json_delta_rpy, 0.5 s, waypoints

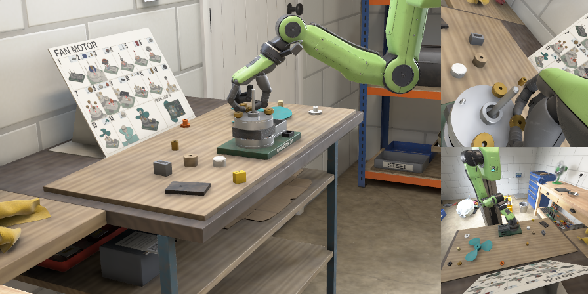R 474 -136 99, 1 0 -100, 100 6 1, 6, tips 15 32 107, 20 63 109, 7 43 70, -10 41 62. Base. Camera 607 1443 491, -4 -96 -29, -100 5 -4

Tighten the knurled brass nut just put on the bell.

{"arm": {"position": {"x": 1.3, "y": -2.5, "z": -0.9}, "rotation": {"roll": -0.1, "pitch": 0.2, "yaw": -0.8}, "grip": 0.13, "thumb": {"thumb_x": 0.3, "thumb_y": -4.2, "thumb_z": -0.7}, "index": {"index_x": 0.2, "index_y": 4.1, "index_z": -0.6}, "middle": {"middle_x": 0.0, "middle_y": 0.0, "middle_z": 0.1}, "ring": {"ring_x": 0.0, "ring_y": 0.0, "ring_z": -0.8}}, "base": {"forward": 0.1, "left": 0.0, "turn_left": -0.1}}
